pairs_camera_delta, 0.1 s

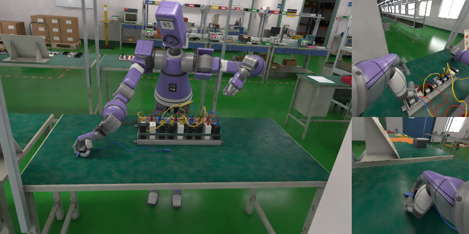R -452 186 1222, -29 96 -3, -88 -25 40, 1, tips 18 35 105, 18 58 107, 7 44 65, -10 41 57. L 242 -116 1330, -62 68 39, 13 -41 90, 9, tips 17 -30 107, 18 -64 108, 6 -43 74, -10 -40 66. Base. Camera 692, 7 -91 -40

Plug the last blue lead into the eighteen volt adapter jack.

R: position x=+1 y=-13 z=-5 rotation rx=+0.0 ry=-1.1 rz=-0.1 grip=-1 thumb thumb_x=+0 thumb_y=+5 thumb_z=-3 index index_x=+1 index_y=-6 index_z=-4 middle middle_x=+0 middle_y=+1 middle_z=-2 ring ring_x=+0 ring_y=+1 ring_z=-1 | L: position x=+0 y=+0 z=+0 grip=+1 thumb thumb_x=+0 thumb_y=+0 thumb_z=+0 index index_x=+0 index_y=+0 index_z=+0 middle middle_x=+0 middle_y=+0 middle_z=+0 ring ring_x=+0 ring_y=+0 ring_z=+0 | base forward=+0 left=+0 turn_left=+0.0
